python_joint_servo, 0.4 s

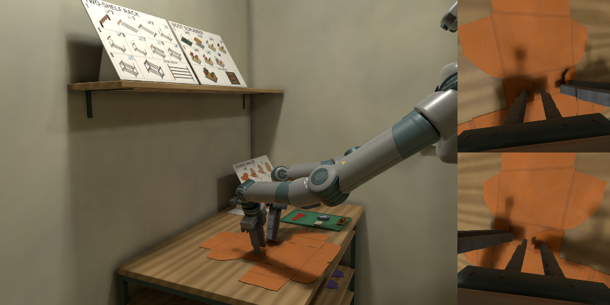R joints 49 7 -53 53 57 -74 36, 706 -12 861, 3 34 -94, -8 -94 -34, 36. L joints 51 10 -48 45 59 -77 15, 717 90 848, -3 -33 -94, -8 -94 33, 35. Torso joints 904. Base. Camera 188 1375 1412, 45 -88 -13, -89 -45 -2
right.servo_j([0.861, 0.126, -0.922, 0.926, 0.993, -1.286, 0.628])
right.gripper.move(0.036)
left.servo_j([0.882, 0.167, -0.836, 0.779, 1.037, -1.337, 0.264])
left.gripper.move(0.035)
torso.move(0.904)
base.move(0.000, 0.000, 0.000)

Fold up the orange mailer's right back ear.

right.servo_j([0.858, 0.097, -0.920, 0.847, 0.991, -1.241, 0.583])
left.servo_j([0.881, 0.158, -0.831, 0.745, 1.043, -1.317, 0.235])
left.gripper.move(0.036)
